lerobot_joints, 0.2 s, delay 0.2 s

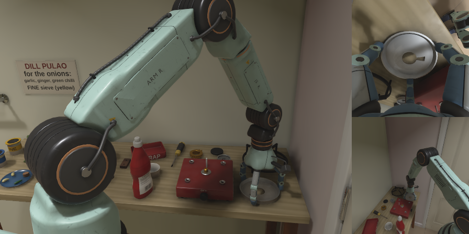R joints 33 47 96 7 31 -150, 420 -295 18, 0 0 -100, -35 94 0, 114, tips 0 -68 148, 55 31 147, -55 30 147. Torso joints 286. Base. Camera -361 -308 598, 87 30 -40, 31 -95 -5
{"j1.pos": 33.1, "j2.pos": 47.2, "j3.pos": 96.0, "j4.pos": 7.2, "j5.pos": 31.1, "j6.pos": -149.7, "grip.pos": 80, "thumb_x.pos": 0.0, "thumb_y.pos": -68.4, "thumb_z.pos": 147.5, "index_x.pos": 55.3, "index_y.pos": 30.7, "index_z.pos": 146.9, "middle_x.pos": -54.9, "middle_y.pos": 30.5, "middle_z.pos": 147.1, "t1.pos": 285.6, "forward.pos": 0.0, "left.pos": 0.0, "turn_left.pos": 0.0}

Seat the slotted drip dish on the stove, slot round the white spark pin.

{"j1.pos": 33.5, "j2.pos": 41.1, "j3.pos": 97.3, "j4.pos": 6.4, "j5.pos": 35.9, "j6.pos": -148.6, "grip.pos": 69, "thumb_x.pos": 0.0, "thumb_y.pos": -56.5, "thumb_z.pos": 148.6, "index_x.pos": 37.6, "index_y.pos": 21.7, "index_z.pos": 147.6, "middle_x.pos": -37.2, "middle_y.pos": 21.3, "middle_z.pos": 147.6, "t1.pos": 285.6, "forward.pos": 0.0, "left.pos": 0.0, "turn_left.pos": 0.0}
